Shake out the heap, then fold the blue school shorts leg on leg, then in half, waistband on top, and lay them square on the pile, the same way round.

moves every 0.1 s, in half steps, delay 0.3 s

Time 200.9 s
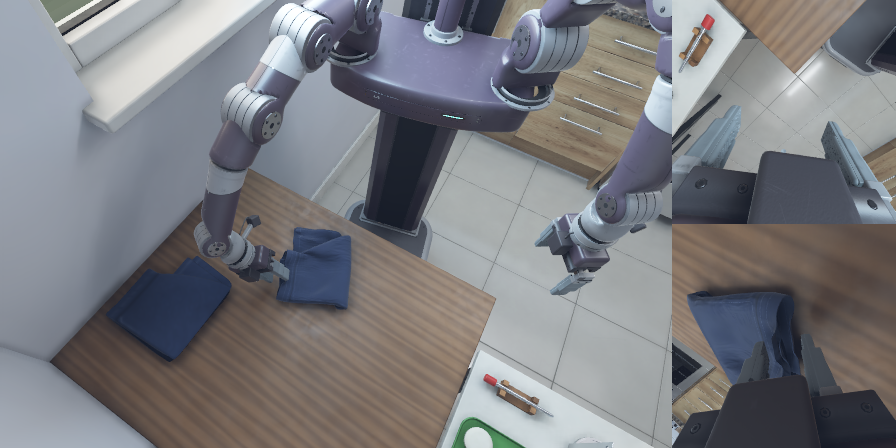C558 R471726353550587499414550505039e468623389 L614673339500600500497500600094e609554372

R481482505500500512504
R484472504499500513500
R485464505499500513504e499440490
R487456506500500516500
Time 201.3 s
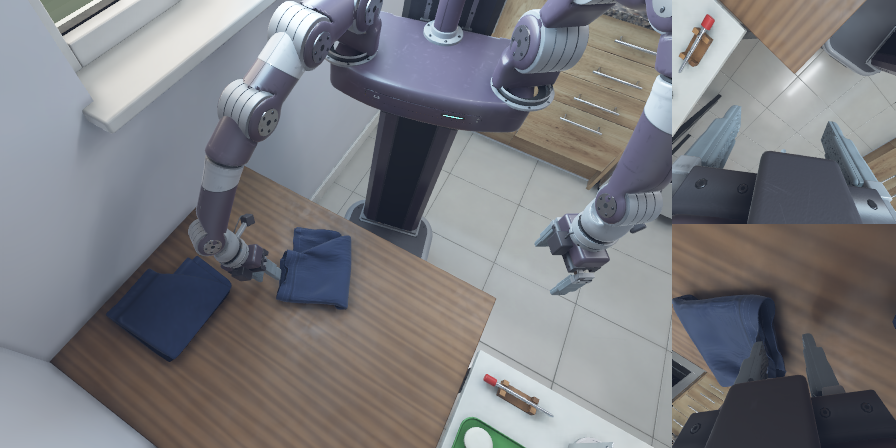C558 R465725353542591500410542506046e467619389 L614673339500600500497500600094e609554372

R491454508500500516503
R504460509500500512500
R520466514500500507505
R532468516500498507500
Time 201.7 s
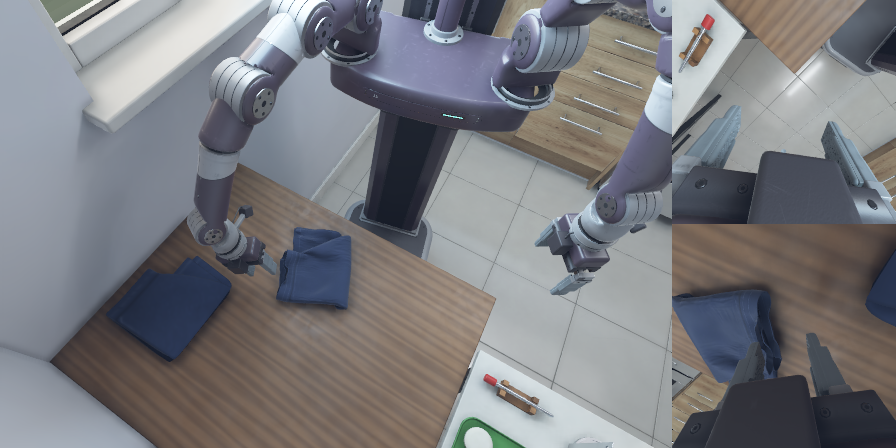C558 R462718354533594499406533506053e466609388 L614673339500600500497500600094e609554372

R537464519502498508505
R541460521502500508500
R545456521500500509506
R547454522500498509500
